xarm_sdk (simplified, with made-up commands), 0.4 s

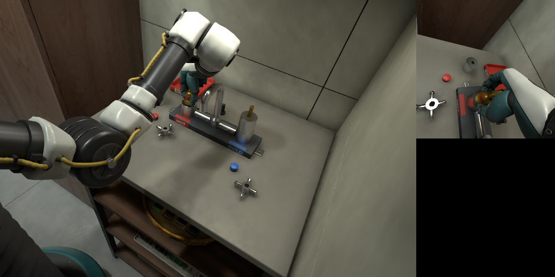R 602 -284 77, 0 -1 -100, 68 74 -1, 26, tips 16 27 124, 24 67 125, 7 68 125, -9 41 57, -21 40 52. Base. Camera 73 -540 500, 68 23 -70, 43 -90 11
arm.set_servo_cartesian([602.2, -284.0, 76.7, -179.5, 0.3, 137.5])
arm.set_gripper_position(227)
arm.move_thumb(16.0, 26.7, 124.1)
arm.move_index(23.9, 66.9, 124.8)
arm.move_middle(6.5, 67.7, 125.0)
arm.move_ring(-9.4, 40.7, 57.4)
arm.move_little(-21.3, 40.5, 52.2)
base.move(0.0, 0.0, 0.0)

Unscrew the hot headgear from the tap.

arm.set_servo_cartesian([603.2, -283.9, 76.8, -180.1, -0.1, 149.1])
arm.set_gripper_position(266)
arm.move_thumb(15.8, 23.6, 124.2)
arm.move_index(24.0, 70.3, 124.9)
arm.move_middle(6.2, 70.8, 125.0)
arm.move_ring(-9.5, 40.4, 57.8)
arm.move_little(-21.3, 40.5, 53.1)
